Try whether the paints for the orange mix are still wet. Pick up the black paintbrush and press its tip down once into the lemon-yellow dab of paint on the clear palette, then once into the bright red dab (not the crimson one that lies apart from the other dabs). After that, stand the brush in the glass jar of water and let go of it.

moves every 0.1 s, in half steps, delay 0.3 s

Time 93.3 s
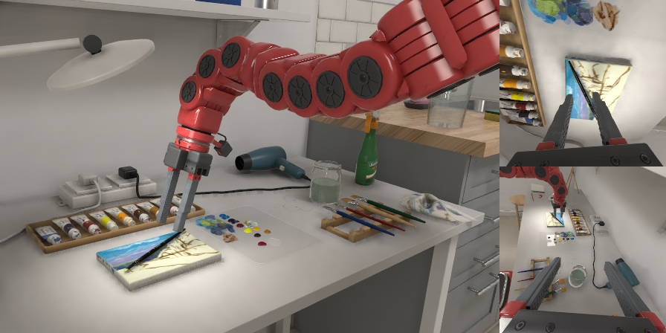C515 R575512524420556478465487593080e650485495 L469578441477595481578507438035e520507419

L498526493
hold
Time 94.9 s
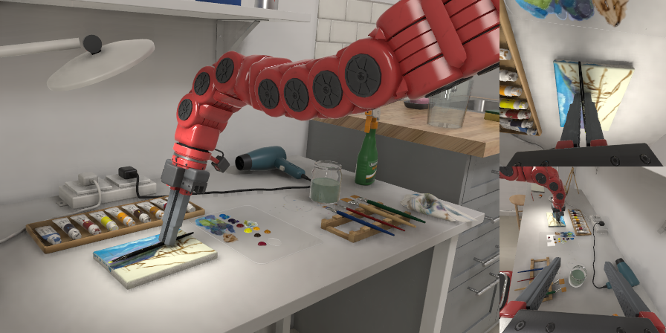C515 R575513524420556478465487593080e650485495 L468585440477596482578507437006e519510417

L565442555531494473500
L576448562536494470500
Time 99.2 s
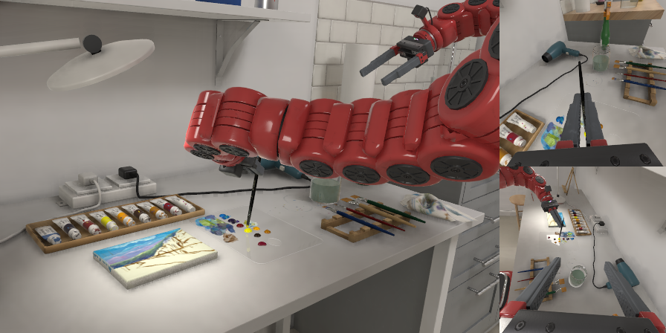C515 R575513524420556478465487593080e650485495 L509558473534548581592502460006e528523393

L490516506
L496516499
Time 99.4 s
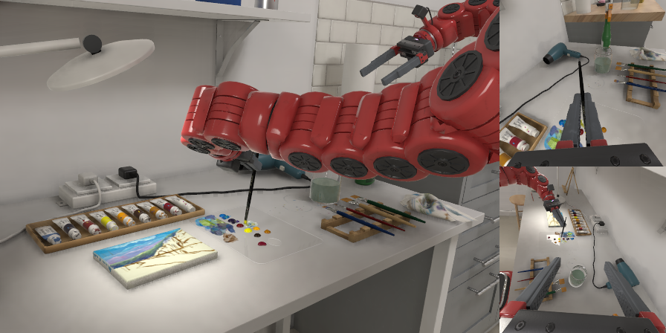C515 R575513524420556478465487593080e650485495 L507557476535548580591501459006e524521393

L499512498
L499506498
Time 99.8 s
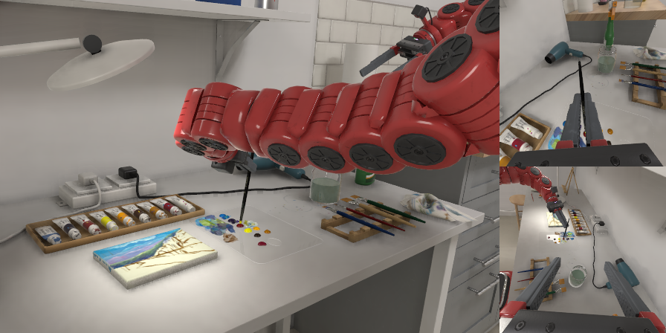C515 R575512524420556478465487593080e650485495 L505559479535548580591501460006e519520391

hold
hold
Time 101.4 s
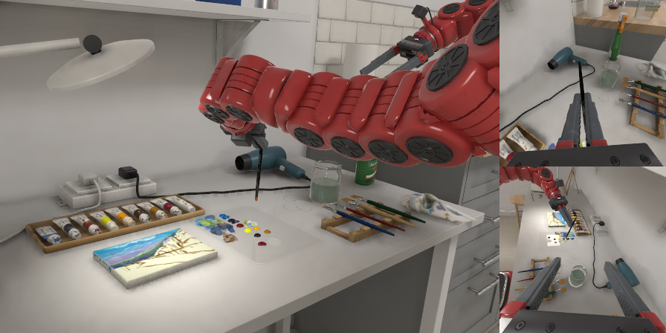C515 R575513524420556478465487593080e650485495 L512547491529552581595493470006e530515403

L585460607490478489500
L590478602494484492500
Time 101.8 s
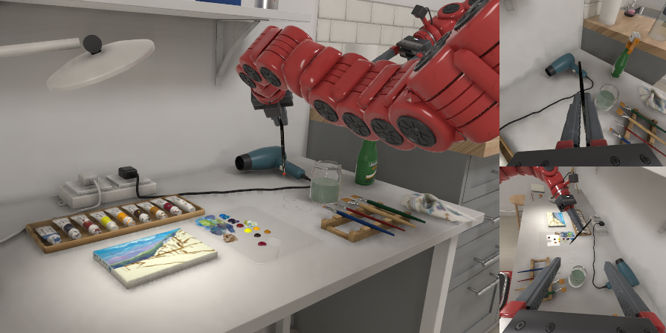C515 R575513524420556478465487593080e650485495 L524538508523557579597481486006e539508415

L588504587499492496500
L572504569499494498500
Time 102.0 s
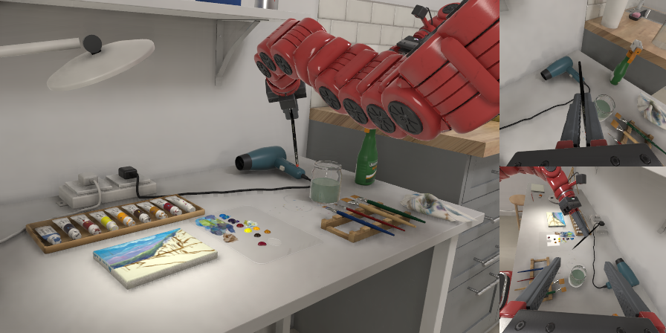C515 R575513524420556478465487593080e650485495 L530536517521559578597479491006e541505420

L552500550500494498500
L528498527
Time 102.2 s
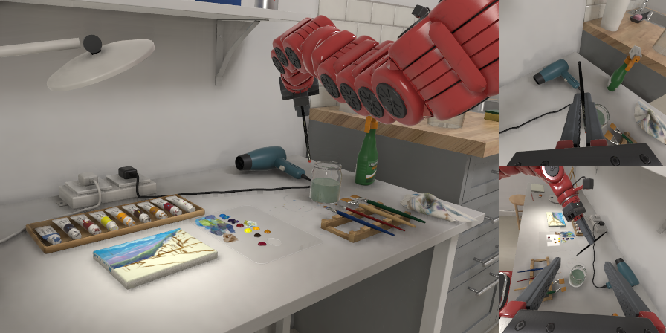C515 R575513524420556478465487593080e650485495 L538536525520559578597477493006e542501424

L512498511
hold
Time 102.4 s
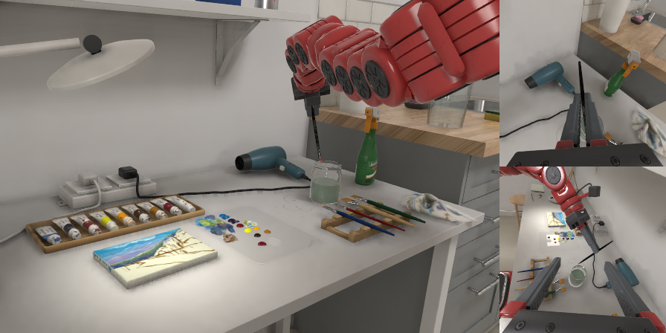C515 R575513524420556478465487593080e650485495 L544536531519560578597476495006e543498429

hold
hold
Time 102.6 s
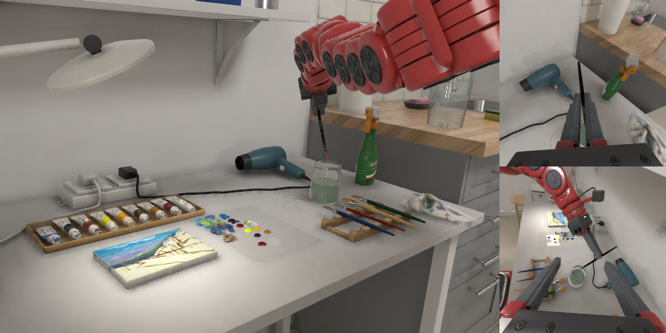C515 R575513524420556478465487593080e650485495 L547536535518559578597476496006e544496431

L500510498
L501528496
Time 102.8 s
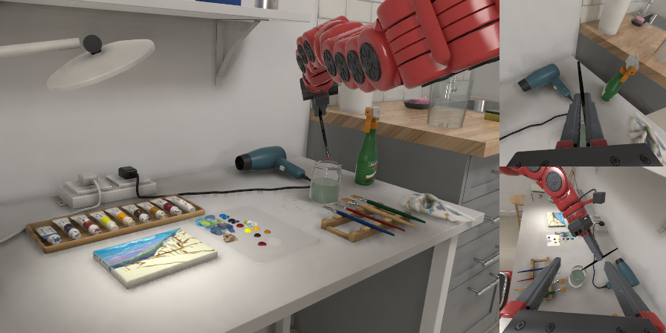C515 R575513524420556478465487593080e650485495 L548537535518559578597475497006e544496431

L503558495500502502500
L504580491
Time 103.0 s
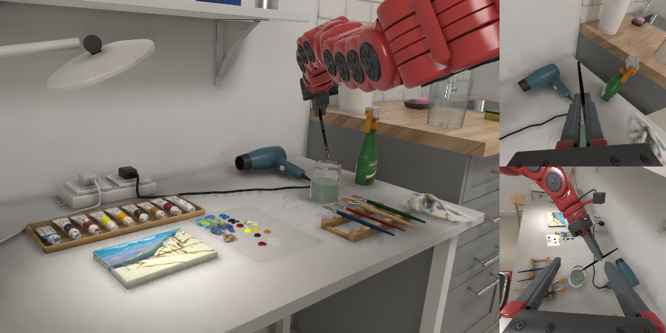C515 R575513524420556478465487593080e650485495 L548537535518559578597475497006e544496431

L508594483
L508600475
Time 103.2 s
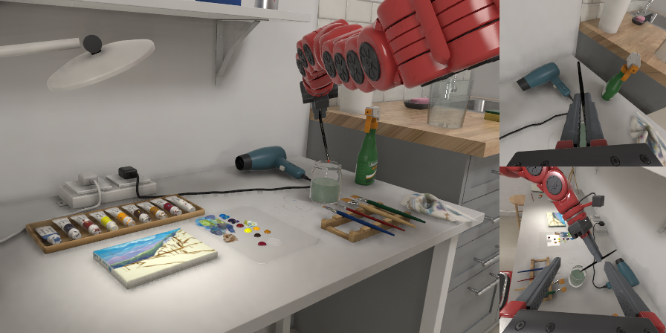C515 R575513524420556478465487593080e650485495 L548539535518560578597475497006e544497432

L512588474
L512574474
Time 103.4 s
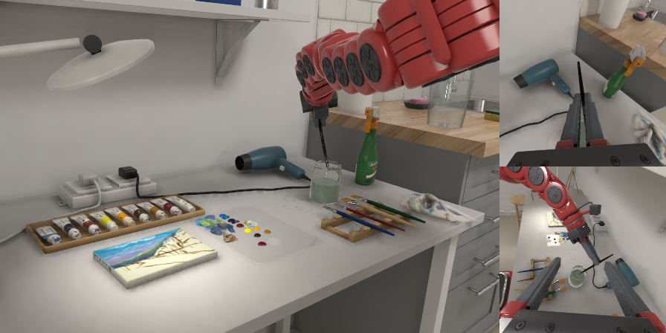C515 R575513524420556478465487593080e650485495 L549546535518560578597476496006e544499432

L509550480
L506530485500500502520
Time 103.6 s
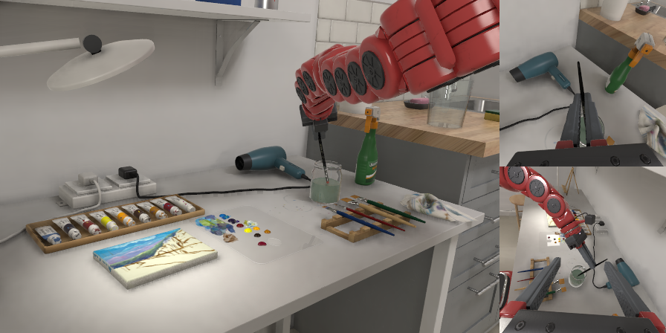C515 R575513524420556478465487593080e650485495 L549554533518560578597476496006e544504431

hold
hold
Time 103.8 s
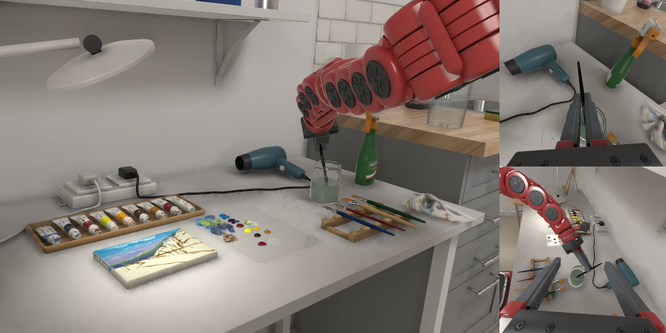C515 R575513524420556478465487593080e650485495 L550560531518560578597476496006e546508429

hold
hold
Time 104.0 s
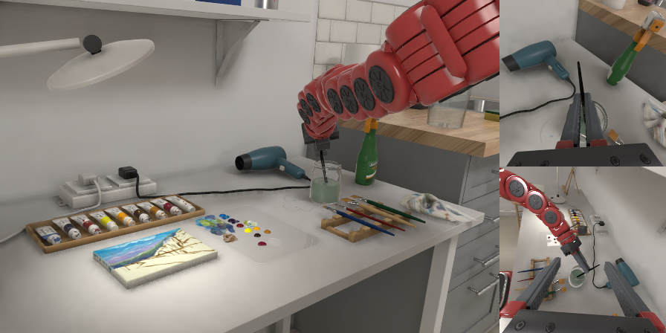C515 R575513524420556478465487593080e650485495 L551562531518560578597476496006e546510429

hold
hold
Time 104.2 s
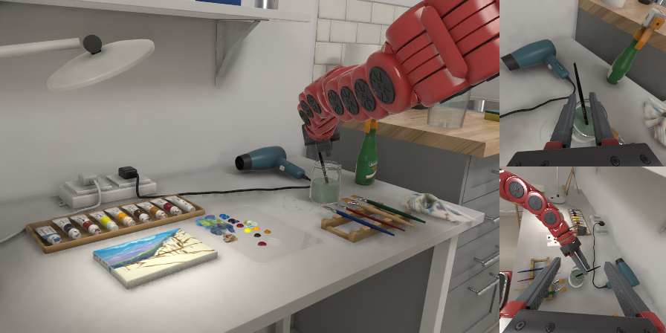C515 R575513524420556478465487593080e650485495 L551563530518560578597477496026e547511428

hold
hold
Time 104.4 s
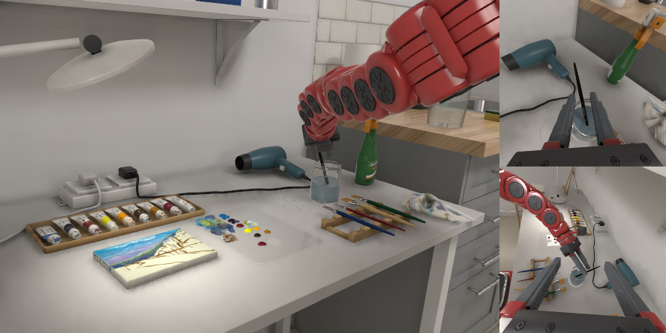C515 R575513524420556478465487593080e650485495 L551563530518560578597477496026e547511428

hold
L499496496e493494502
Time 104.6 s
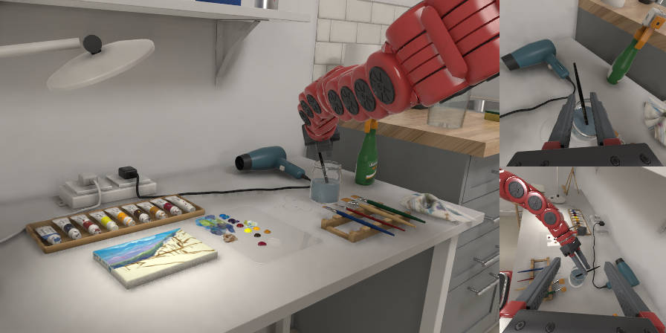C515 R575513524420556478465487593080e650485495 L551563530518560578597477496026e547510429

Le491492504
hold
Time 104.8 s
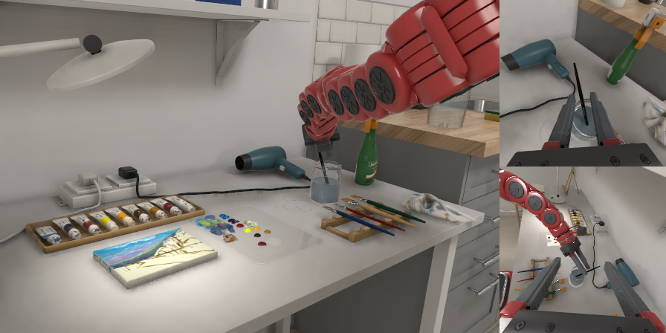C515 R575513524420556478465487593080e650485495 L551563530518560578597477496026e547510429

hold
hold
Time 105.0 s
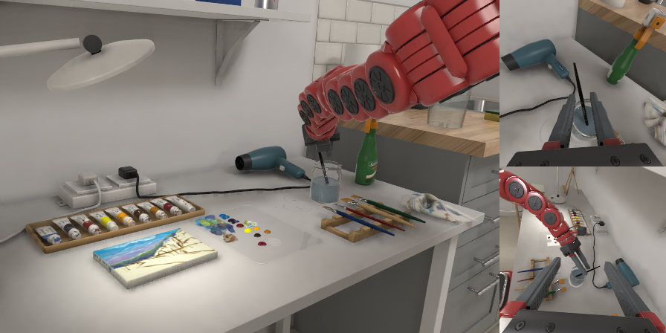C515 R575513524420556478465487593080e650485495 L551563530518560578597477496026e547510429

L501490488
L499480479500500500512
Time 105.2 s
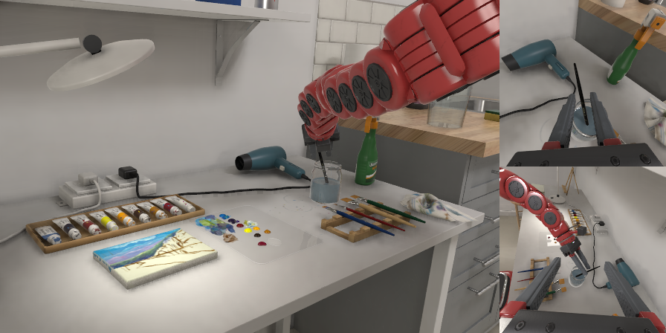C515 R575513524420556478465487593080e650485495 L551563530518560578597477496026e546510429

L495462462
L491440444502502500528
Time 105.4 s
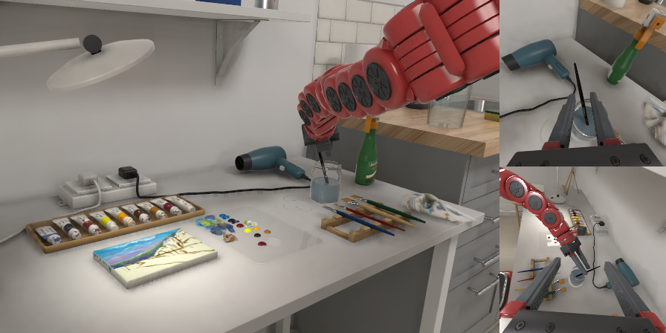C515 R575513524420556478465487593080e650485495 L551563530518560578597477496026e546510429

L484424430
L476418420502500499508
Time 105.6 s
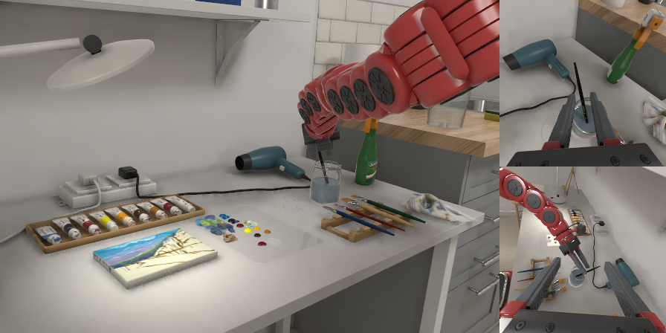C515 R575513524420556478465487593080e650485495 L551561529518561578597477496033e546510427

L475430424500498498500e571490478
L479450433e554494490
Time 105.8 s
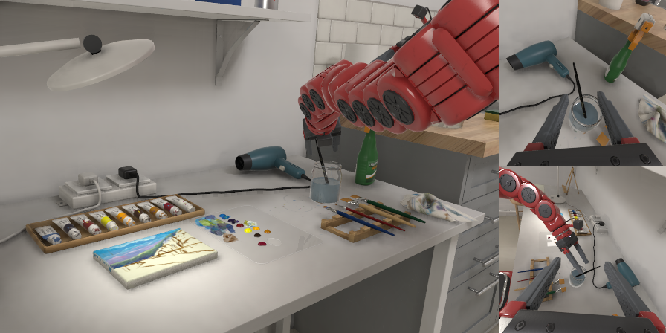C515 R575513524420556478465487593080e650485495 L550557525518560578597477495054e549511424

Re499498504 L488468456e532500497
L494480476
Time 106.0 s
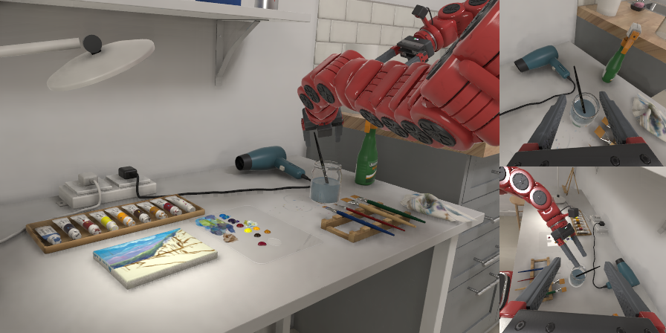C515 R576512524420556478465487593080e650485495 L549550519518559578597477495060e556511420

hold
L503494495
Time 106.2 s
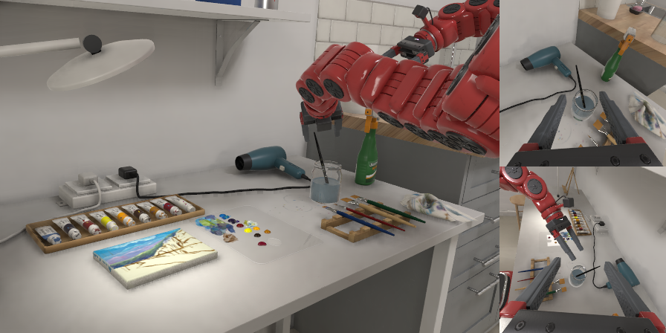C515 R575513524420556478465487593080e650485495 L547546514518559579597476495060e562510419

hold
L501496496
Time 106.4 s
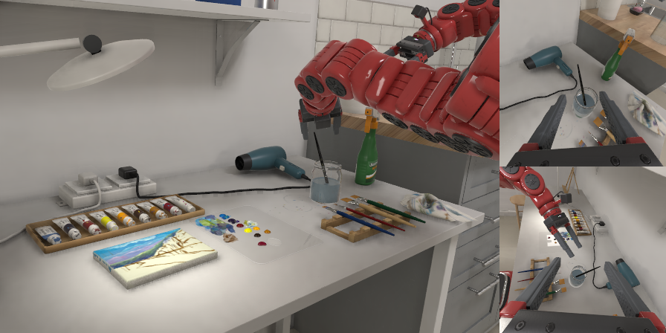C515 R575513524420556477464487593080e649485495 L546545512518560578597476496060e564511419

hold
hold
